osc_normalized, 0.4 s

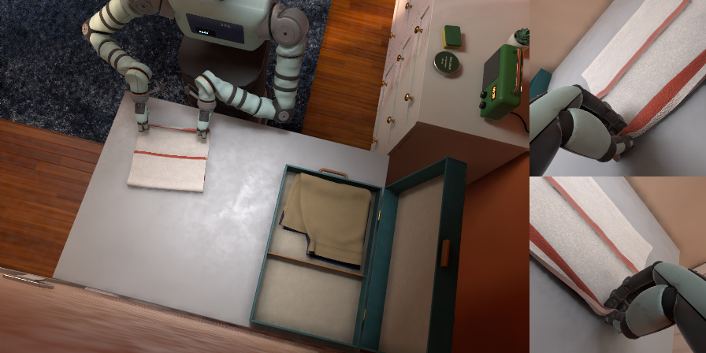R 397 -209 17, 4 1 -100, 99 12 4, 0, tips 10 36 102, 19 47 104, 4 49 104. L 373 0 18, 4 0 -100, -99 -11 -4, 0, tips 13 -34 104, 17 -47 104, 3 -46 104. Base. Camera 991 271 1495, -32 -1 -95, -21 98 7

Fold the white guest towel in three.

[0.033, 0.000, 0.101, 0.022, -0.175, -0.008, 1.00, 0.000, 0.000, 0.000, 0.000, 0.000, 0.000, 0.000, 0.000, 0.000, 0.030, 0.003, 0.092, 0.020, -0.172, -0.001, 1.00, 0.000, 0.000, 0.000, 0.000, 0.000, 0.000, 0.000, 0.000, 0.000, 0.000, 0.000, 0.000]
